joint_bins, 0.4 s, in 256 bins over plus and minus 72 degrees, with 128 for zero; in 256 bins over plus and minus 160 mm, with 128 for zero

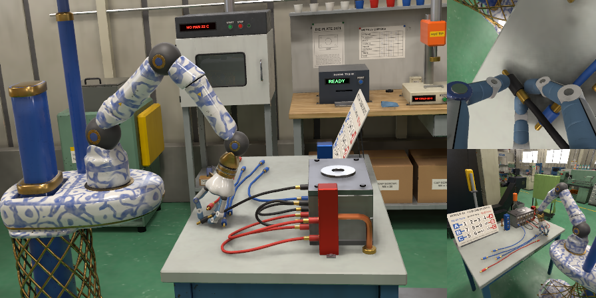R joints 21 41 5 108 -11 54 -7, 388 -131 861, -39 1 -92, 92 -2 -39, 18, tips 0 -25 145, 11 6 144, -11 6 144. Torso joints 557. Base. Camera 523 -1819 1525, -4 97 -26, 100 3 -6

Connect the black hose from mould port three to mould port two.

126 131 127 114 140 151 141 0 128 129 127 127 128 127 131 128 127 128 128 128 128
